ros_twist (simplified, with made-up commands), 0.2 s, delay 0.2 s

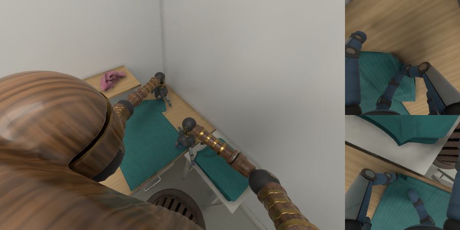R 484 199 806, 0 0 -100, -78 62 0, 50, tips 0 -35 178, 146 0 157, 0 35 178, -146 0 157. L 747 637 825, 11 14 -98, 99 -7 10, 0, tips 0 10 177, 116 0 177, 0 -7 174, -115 0 177. Base. Head 35 52. Camera 99 47 1698, 50 35 -79, 57 -82 0

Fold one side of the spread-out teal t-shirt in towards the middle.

right_twist: {linear: {x: 0.000, y: 0.002, z: -0.012}, angular: {x: 0.00, y: 0.00, z: 0.00}}
right_gripper: {position: 0.050}
right_thumb: {thumb_x: 0.000, thumb_y: 0.000, thumb_z: 0.000}
right_index: {index_x: 0.000, index_y: 0.000, index_z: 0.000}
right_middle: {middle_x: 0.000, middle_y: 0.000, middle_z: 0.000}
right_ring: {ring_x: 0.000, ring_y: 0.000, ring_z: 0.000}
left_twist: {linear: {x: 0.000, y: 0.000, z: 0.000}, angular: {x: 0.00, y: 0.00, z: 0.00}}
left_gripper: {position: 0.000}
left_thumb: {thumb_x: 0.000, thumb_y: 0.000, thumb_z: 0.000}
left_index: {index_x: 0.000, index_y: 0.000, index_z: 0.000}
left_middle: {middle_x: 0.000, middle_y: 0.000, middle_z: 0.000}
left_ring: {ring_x: 0.000, ring_y: 0.000, ring_z: 0.000}
cmd_vel: {linear: {x: 0.000, y: 0.000}, angular: {z: 0.00}}
head: {pan: 0.00, tilt: 0.00}
